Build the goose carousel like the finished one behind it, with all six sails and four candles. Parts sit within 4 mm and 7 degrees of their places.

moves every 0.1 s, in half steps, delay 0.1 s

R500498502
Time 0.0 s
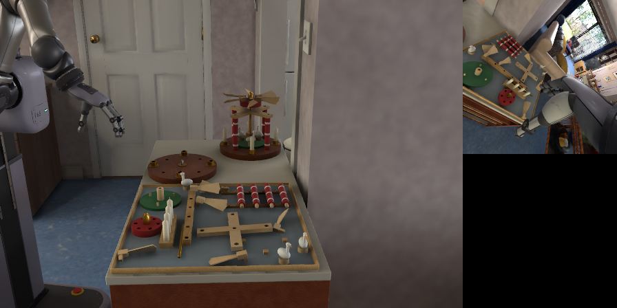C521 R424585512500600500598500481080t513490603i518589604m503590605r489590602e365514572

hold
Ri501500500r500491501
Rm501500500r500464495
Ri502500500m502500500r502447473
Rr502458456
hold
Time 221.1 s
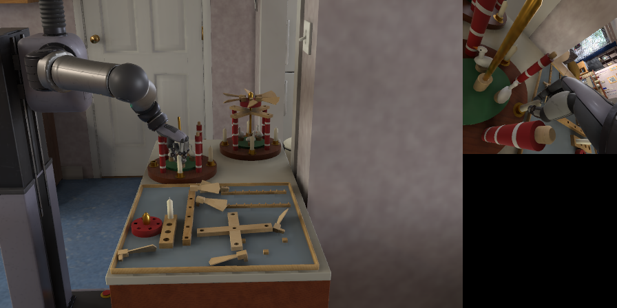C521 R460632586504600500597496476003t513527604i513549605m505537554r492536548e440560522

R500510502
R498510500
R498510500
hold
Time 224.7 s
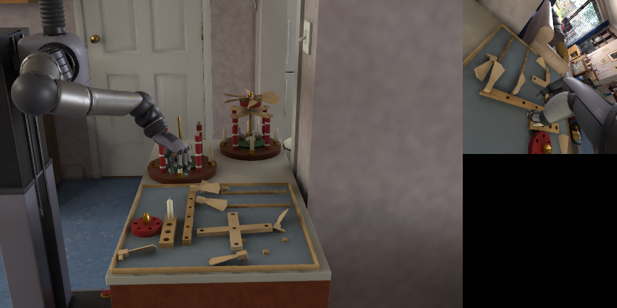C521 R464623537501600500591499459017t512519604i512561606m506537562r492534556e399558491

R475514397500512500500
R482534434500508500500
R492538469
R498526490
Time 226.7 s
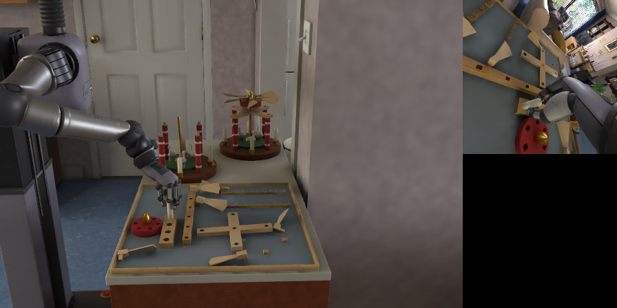C521 R460637520500600499588500453007t513525604i513552606m506537562r492534556e384564488

Rt500504500i501494500
Rt500502499i500496498
Rt501508497i501491496m500500498r500500498
Rt501513495i502487494m500500497
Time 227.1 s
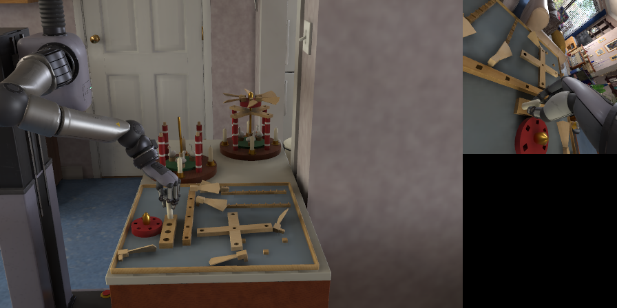C521 R460637520500600499588500453005t513526605i513549606m506537562r492534556e384564488

Rt501514495i502487495r500500497
Rt501511496i502489496m500500497
Rt501506498i501493498r500500498
Rt501505499i501495498m500500497r500500498
Rr500500498
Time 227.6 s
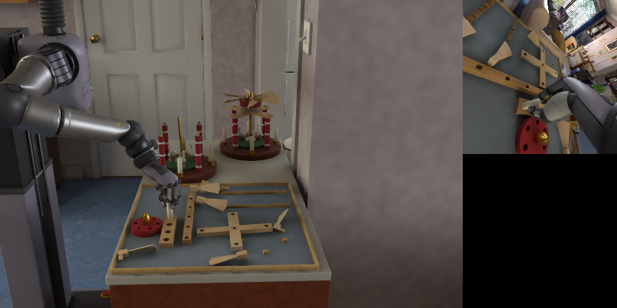C521 R460637520500600499588500453003t513527604i513548605m506537558r492534552e384564488

Rm500500497r500500498
Ri501495499r500501498
hold
hold
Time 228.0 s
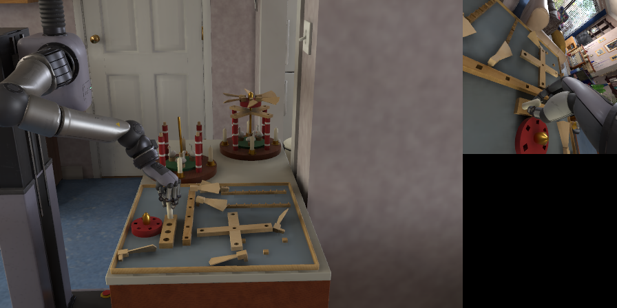C521 R460637520500600499588500453004t513526604i514549605m506537555r492534550e384564488

hold
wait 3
R500478502
R501456506
R506434527
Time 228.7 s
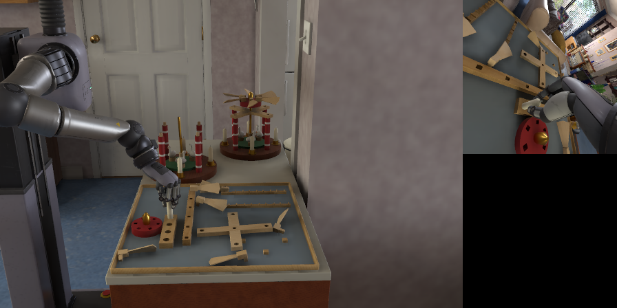C521 R460637520500600499588500453004t513527604i514549606m506537555r492535549e383564488

R511424553
R518420580
R524418597500500502500
R524418607
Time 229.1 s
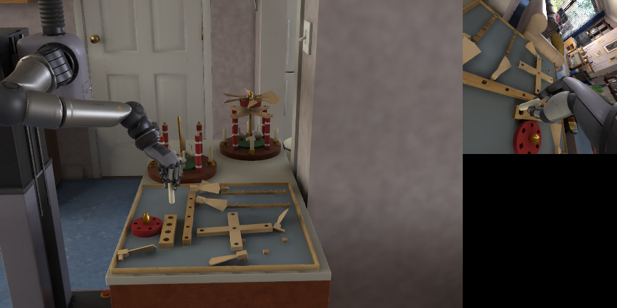C521 R462625526500600500588500453004t513527604i514549606m506537555r492535549e386563488

R523418612e611446526
R515422615t501507498i501492497r500501499
R508428619t501508498i501491497m500500499
R497436623502500500500t501510497i501490496r500501499
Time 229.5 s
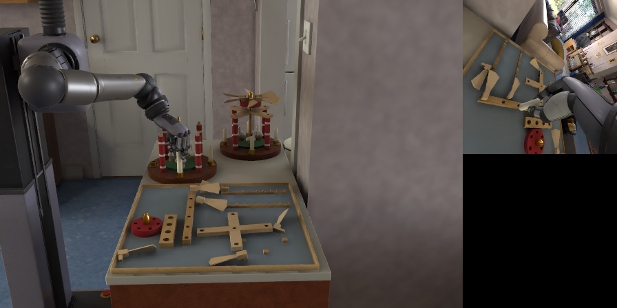C521 R465611545500600500588500452004t513527604i514549605m506537555r492535549e405554493

R485446626t501511497i501489496m500501499
R471456628t501513496i502488495m500501499r500500499e601448586
R461466628i502487495
R451474628
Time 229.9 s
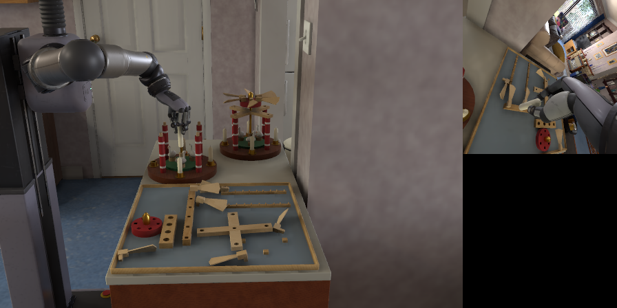C521 R463601566500600500588500452003t513527604i513548605m506538553r492536548e423543505

R442482624502500502500
R428492619e565452628
R419502612e552452634
R411516604e540450645
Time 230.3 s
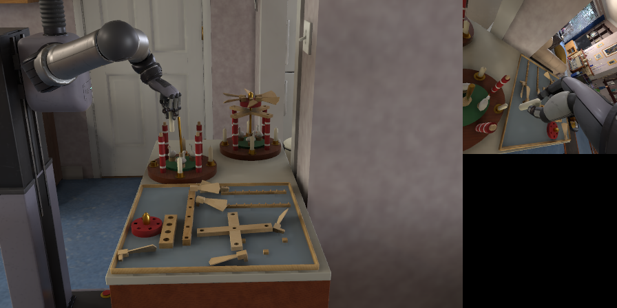C521 R454598587500600501588501452003t513527604i513548605m506538553r492536547e437535525

R413534593e532470647
R428566576502500502500e531504632
R448596555e531544614
R472618534e530566588
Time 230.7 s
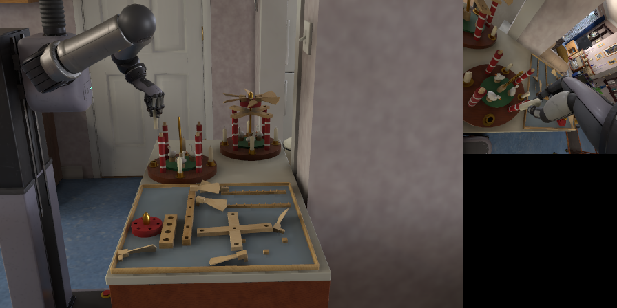C521 R440603603500600501588501452003t513527604i513548605m506538553r492536547e444529550

R488622519e526574566
R496604509e521576541
R497580505e515564523
R498548502
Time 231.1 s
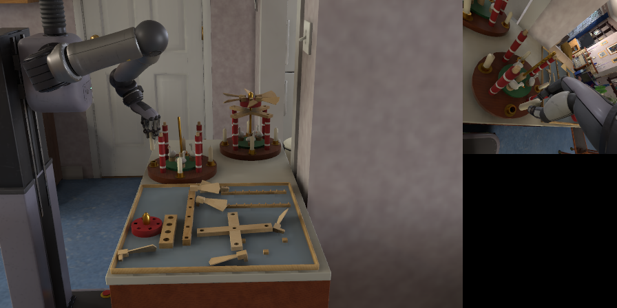C521 R436623608499600502588502452003t513527604i513548605m506538553r492536547e448541563

Rt501509497i501492497
Rt501505499i501496499
Rr500500501
Rm500499501
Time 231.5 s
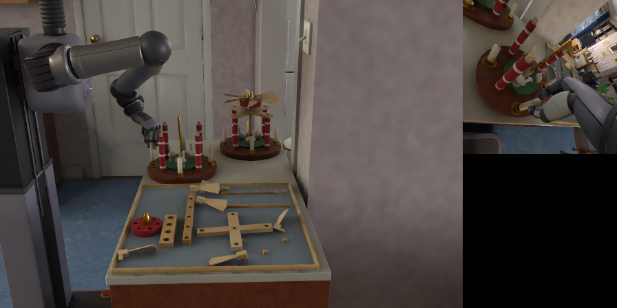C521 R436629608499600502588502452004t513527604i513549605m506538553r492536547e449546564

Ri501494498
R500502500
R500506500502500500500
R500510500
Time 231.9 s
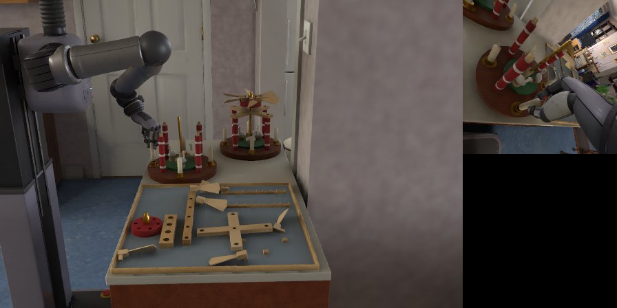C521 R436629608499600502588502452004t513527604i514549605m506537554r492536548e449546564

R500508500
R500506500
R500506500
hold
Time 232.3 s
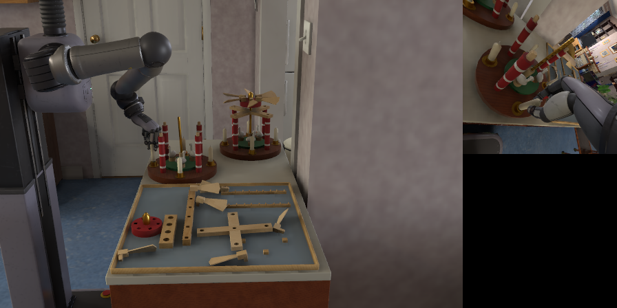C521 R436631608499600503588502452004t513527604i514549605m506537554r492536548e449547564

R498506500
R498504500
R498506500
R500508500
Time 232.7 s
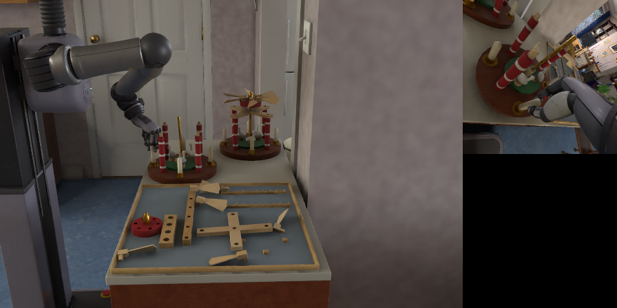C521 R436632608499600503588502452004t513527604i514549605m506537554r492536548e449548565

R500510502
R500510502
R498510500
R498510500
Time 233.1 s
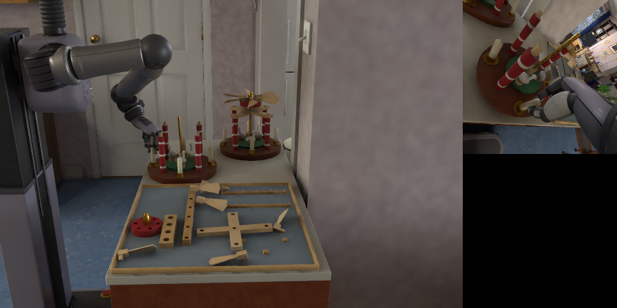C521 R436633608499600503588502452004t513527604i514549605m506537554r492536548e450549565

R498510500
hold
hold
Rt501507498
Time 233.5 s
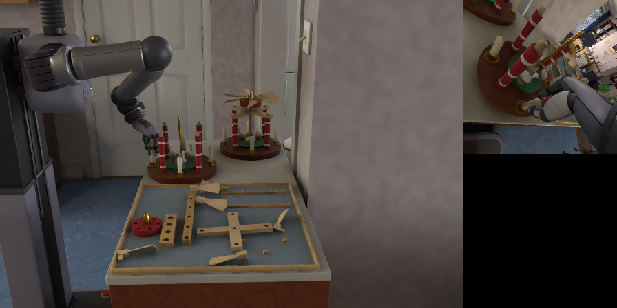C521 R436635608499600503588502452004t513527604i514549605m506537554r492536548e450550566

Rt501508498i501493498
Rt501509497i501491497m500500499
Rt501507498i501493498
Rt500502499i500498499m499500500
Rt500499500i500501500m500500501
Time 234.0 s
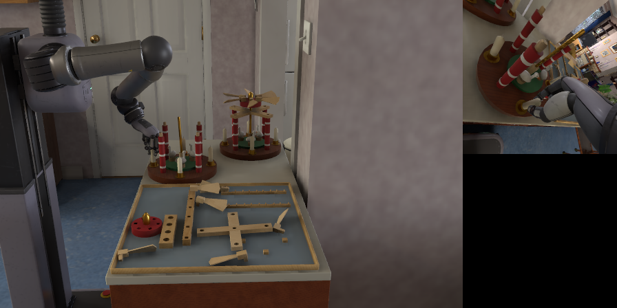C521 R436635608499600503588502452004t513527604i513549605m505537554r492536548e450550566

Rt500498500i500502500
Rt500496500i500503500
Rt500495500i500504500
R500500500i500507500m500499503r500499503
Rm500499504r500499504
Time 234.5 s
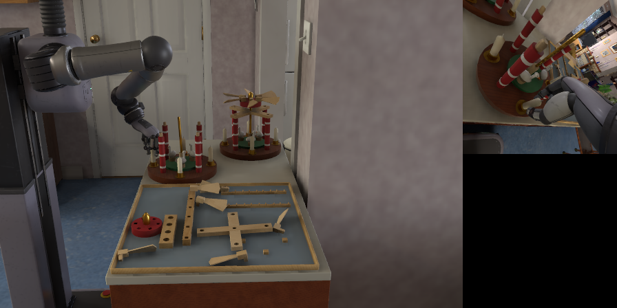C521 R436635608499600503588502452010t513522604i513553605m506537555r492536548e450550566

Ri499503500m499499506r500499505
Ri499501500m499500505r500499504
R500496502r500499503
R500478502
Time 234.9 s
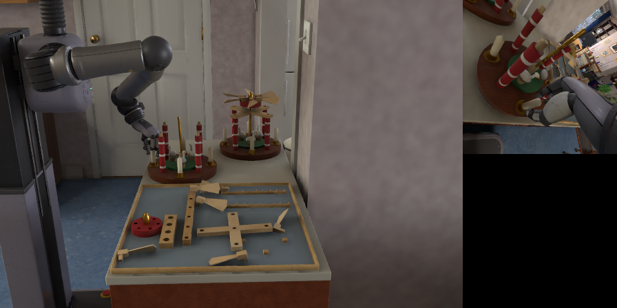C521 R436635608499600503588502452013t513521604i513558605m505536561r492534554e450550566

R498456500500500502500r500500501
R496442499499496516500e497464456
R492440500501490533500e496466431
R489448498500484551500m500500501e493476418
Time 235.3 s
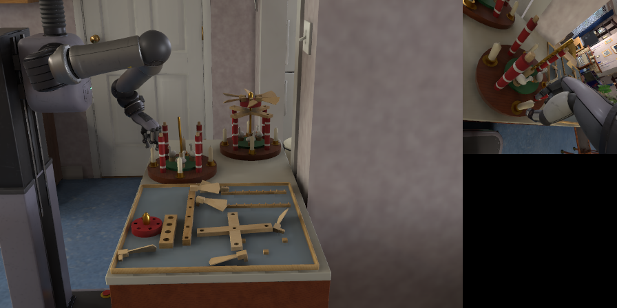C521 R436628608494600503588506453014t513521604i513558605m505536562r492534555e449546563

R487456498503480563500e491488414
R486462501504478569500e491504418
R484464503506476570500e492516432
R481464506510478571500e494528440
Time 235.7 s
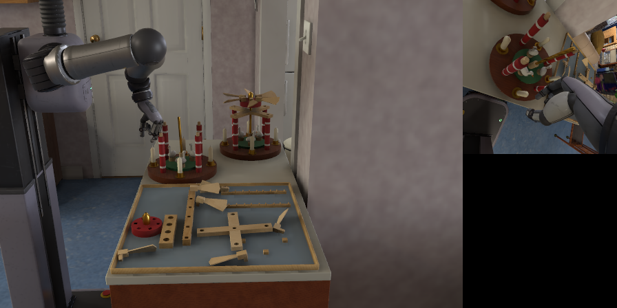C521 R433621607459591501585538463013t513521604i513558605m505536562r492534555e448543549

R477462509517480572500e494536450
R474458513525484571500e494544450
R473456518530486567500e494546460
R474454522538490564500e492550463
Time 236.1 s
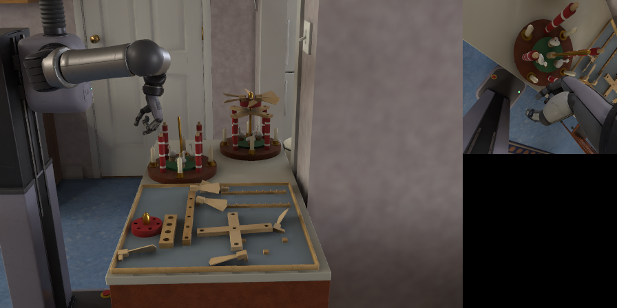C521 R428613609425566502564573478013t513521604i513558605m505536562r492534555e447549539

R475454526541496561500e492558463
R478450531548504556500
R483448536553512550500
R490450541557520541500
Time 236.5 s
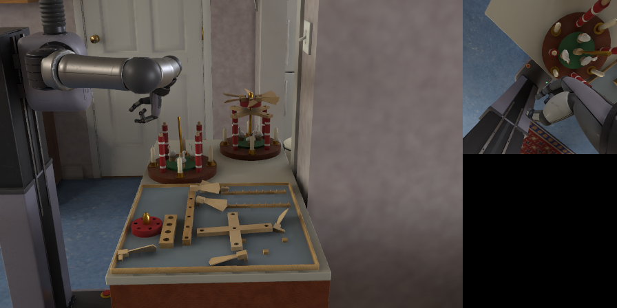C521 R423604613407534514534594500013t513521604i513558605m505536562r492534555e446558533

R499448543560528533500e475554456
R509450543559536521500e470550453
R517454543557544511500e465546450
R527460541551552498500e463530448
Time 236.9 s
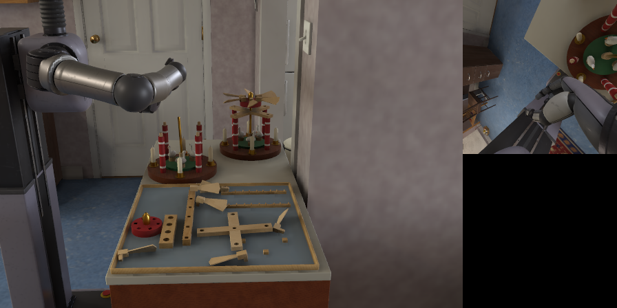C521 R423595621407508536520594529013t513521604i513558605m505536562r492534555e442567525

R535468540542558487500e466510452
R541478532529562474500e471486459
R546488525516562466500e478464464
R548496517502560459500e487442474
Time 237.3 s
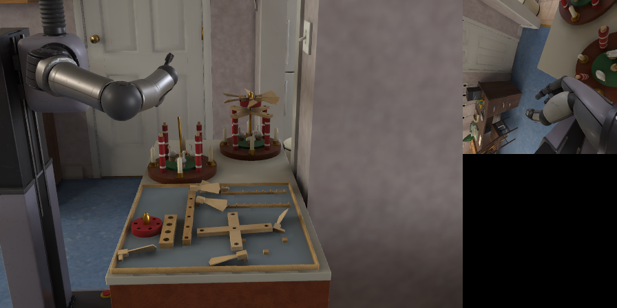C521 R430590629425503566540582541013t513521604i513558605m505536562r492534555e436569517

R549502508491556455500e498430490
R546508503478550453500e506432501
R542514497468546453500e515452522
R542516494456540456500e525460534
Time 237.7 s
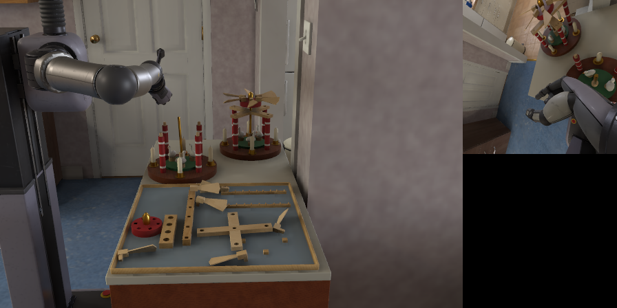C521 R439591630453525585569570518013t513521604i513558605m505536562r492534555e435559514

R540522488448536457500
R531522481441530461500
R520526478436524466500
R504528469433518473500
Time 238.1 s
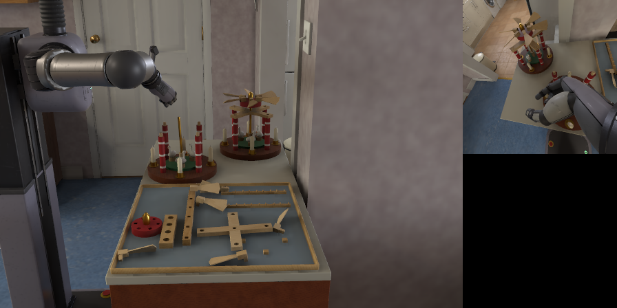C521 R446596627480558579585550484013t513521604i513558605m505536562r492534555e440552521

R490530463428514478500
R474530454425510485500
R463530450424506489500e518452596
R457532448425504495500e513464595
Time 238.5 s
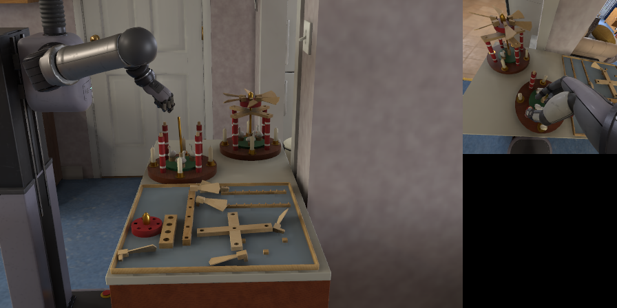C521 R445602620495587549588527461014t513521604i513558605m505536562r492534555e444541535

R455532448428502496500e511474594
R460526455438502498500e507482584
R468520466453502497500
R480510482471500500500
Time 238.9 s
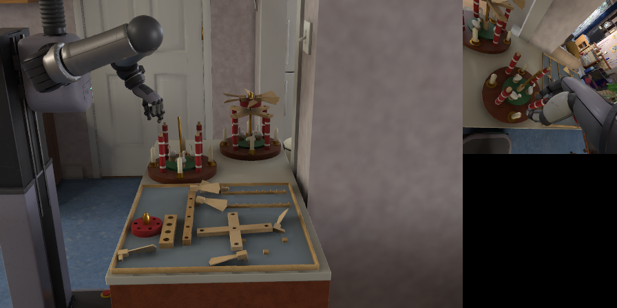C521 R438608610498599512588507453014t513521604i513558605m505536562r492534555e446536551

R490506492
R497502496496500501500
hold
hold
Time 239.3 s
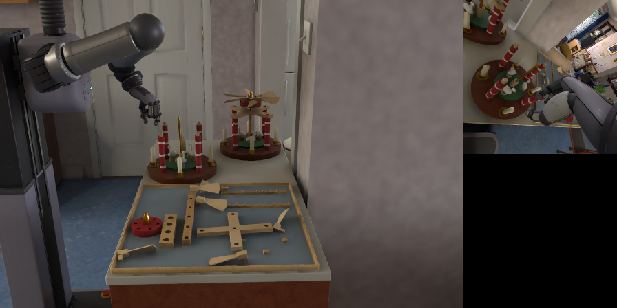C521 R436609607499600503588503452014t513521604i513558605m505536562r492534555e446535556

hold
Rt500496501i500505501m500500503
R498498502t499487502i500515502m499503517
Rt500477501i502523500m499520535
Rt500474499i506523498m499547538
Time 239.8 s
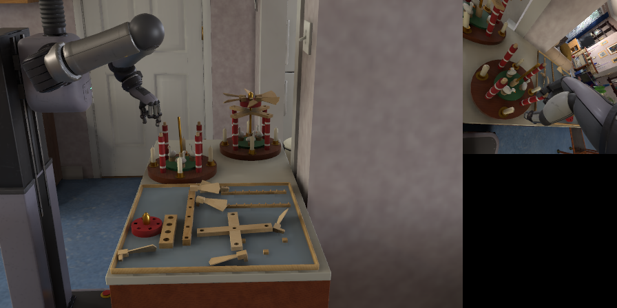C521 R436609607499600503588503452027t512513606i513569607m504536574r492534555e446535556

Rt500481497i505516497m501545524
Ri505508498m501534507
Rt500496499m501515500
hold
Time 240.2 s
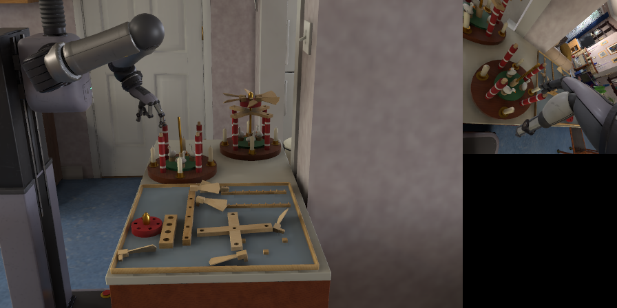C521 R436609608499600503588503452080t512491603i519587605m505586606r492534555e446535556

hold
R518496488500492500500t500508501i500496500m500497499
R540492474498484500500t500511501i500490500m500489499
R570488451498474500500t500508501m500489500
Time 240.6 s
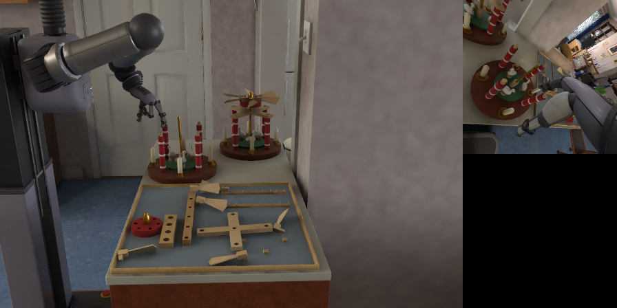C521 R438609607498600503589503454079t513494604i520584606m505587605r492534555e446535555

R588484433498468498500t500505500i500498499m500495500e467492368
R597488415498462498500t500501500e450502347
R595494403498460498500t500506500i500499500m500497500e435514342
R582506391496458499500t500501500m500498500e419524345
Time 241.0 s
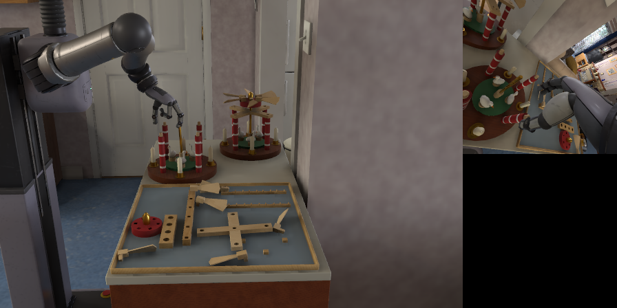C521 R453607595498600501596502472066t513500605i520580605m505579605r492534555e442533535

R570516384496458499500t500505500m500497500
R557526380496458499500t500499500m501500500
R551534377498460498500
R547542378498460498500m500501500
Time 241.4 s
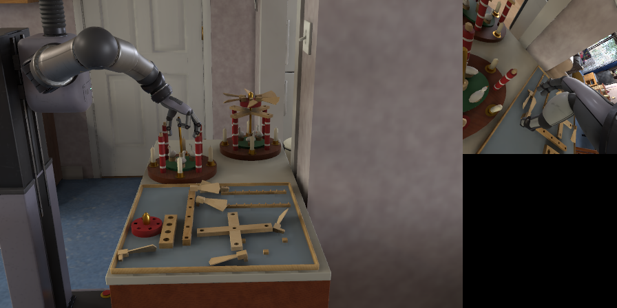C521 R465610575498600499600502496061t513503605i520577605m505576605r492534555e427538510

R543548379498458498500
R543552381495456497500t500499500
R545554383495456497500
R552554383496456499500
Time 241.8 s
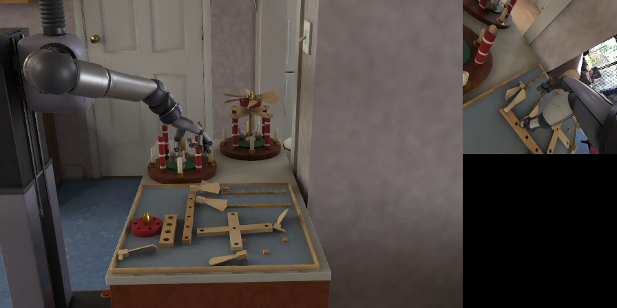C521 R473618555499600498598502521062t513502605i520577605m505577605r492534555e408549495

R558550386496456499500
R563544389497456496500e502512500
R567536390497456496500
R567528390497458496500
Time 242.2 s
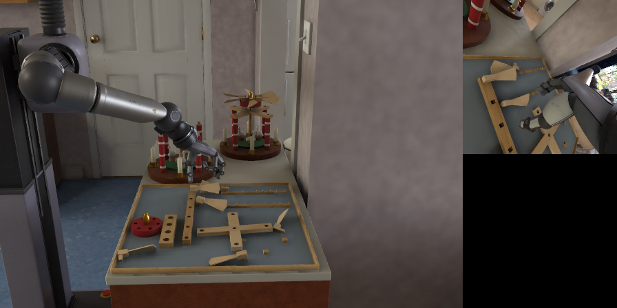C521 R483627535500600496589502545063t513502605i520577605m505577605r492534555e403553492

R570520392495458495500
R568518394497460495500
R569518396497458496500
R555526419499466496500
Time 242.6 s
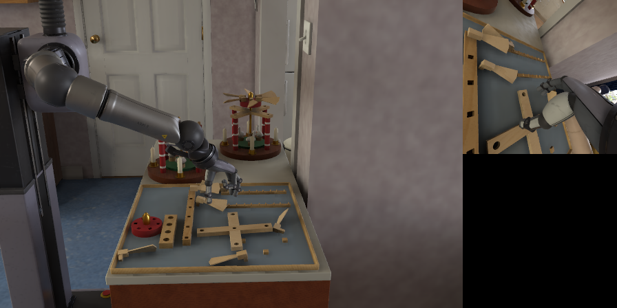C521 R495631516502600495576502565063t513502605i520577605m505577605r492534555e410555495

R537538450499478496500
R516536476499490496500
R504522491
hold
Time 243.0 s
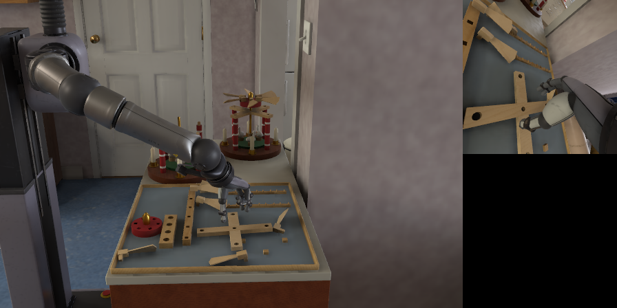C521 R501637507504600496567500574063t513502605i520577605m505577605r492534555e419561500

R498500502
hold
hold
R500510500
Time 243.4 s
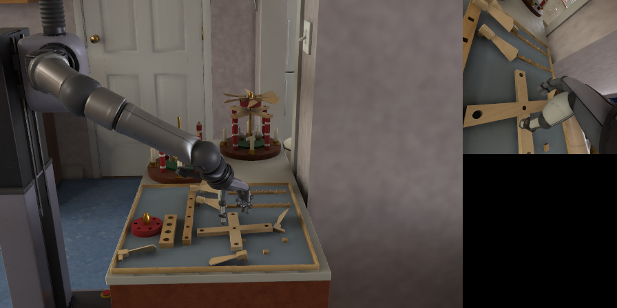C521 R501638507505600495567500574063t513502605i520577605m505577605r492534555e420562500

R500526498
R502542498
R502548498
R500538500
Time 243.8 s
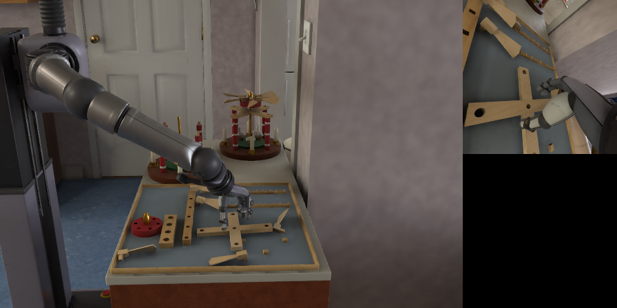C521 R501643506505600495567500574063t513502605i520577605m505577605r492534555e421564501

hold
hold
Rt500501500i500499500m500498500
Rt500504500i500495500m500495500
Rm500495500
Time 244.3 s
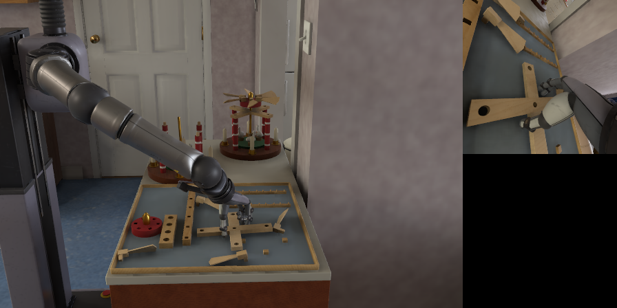C521 R502646506505600495567500574062t513502605i520577605m505577605r492534555e422567503

Rt500504500i500495500m500495500
Rt500504500i500495500m500495500
Rt500504500i500495500m500495500
Rt500504500i500495500m500495500
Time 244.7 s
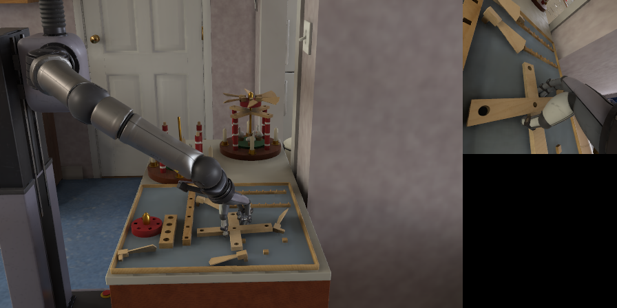C521 R502646506505600495567500574051t513506605i520570605m505571605r492534555e422567503

Rt500504500i500495500m500495500
Rt500501500i500499500m500499500
Rt500510499i500497499m500497499r500500499
Rt501518498i500493499m500493498r500500497
Rt501523497i499490499m500490498
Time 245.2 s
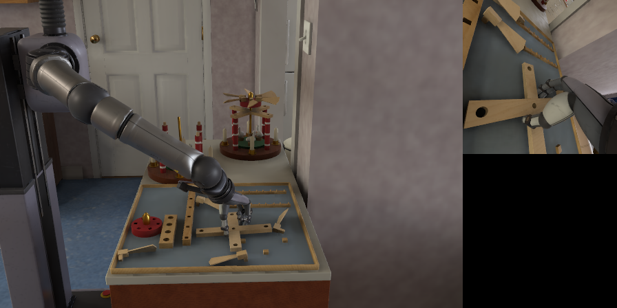C521 R502646506505600495567500574045t513509604i520567605m505567605r492534555e422567503

Rt501521497
Rt501522496i500488498m499488497r500500498
R500498502i500488498r500500498
Rr500500498
Rr500500498
hold
Rr500501498
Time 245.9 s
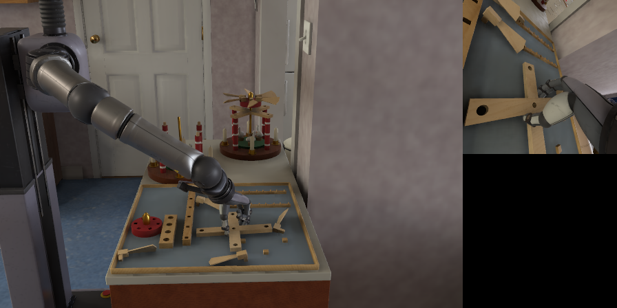C521 R502646506505600495567500574041t513511605i519565605m506565605r492534550e423567503

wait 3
Rr500501499
hold
hold
R497476505500498500500
R494454511500496500500
R482438542500490500500
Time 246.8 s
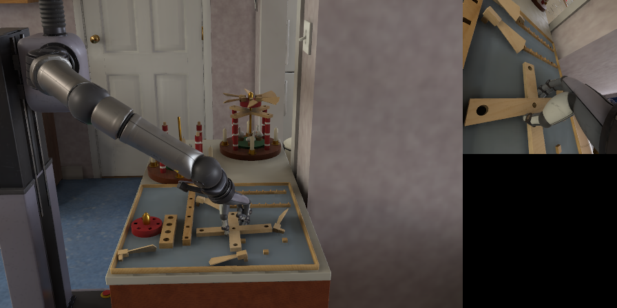C521 R502646506505600495567500574041t513511605i519565605m506565605r492536547e422567503

R468438574500484502500
R458440604500478502500e460460473
R453442618502476502500
R451440622502476502500
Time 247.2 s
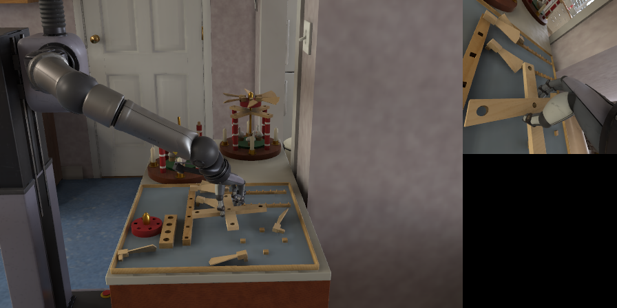C521 R498636516505600496561501579041t513511605i519565605m506565605r492536547e417559499

R451438620502476502500
R451438620500474502500
R451436620500474502500
R453434620500474502500
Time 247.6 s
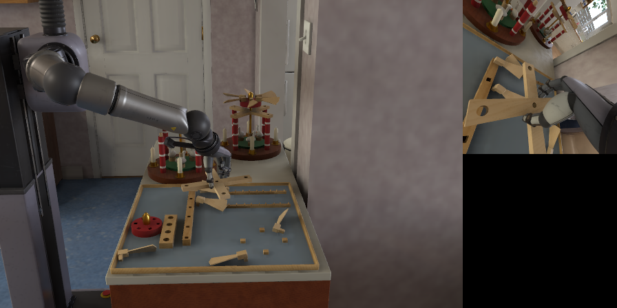C521 R489626536505600497549500587041t513511605i519565605m506565605r492536547e413554496

R453434618500476502500
R453434618500476502500
R453434618500476502500e522470518
R453436620500474502500t500522495i501489498
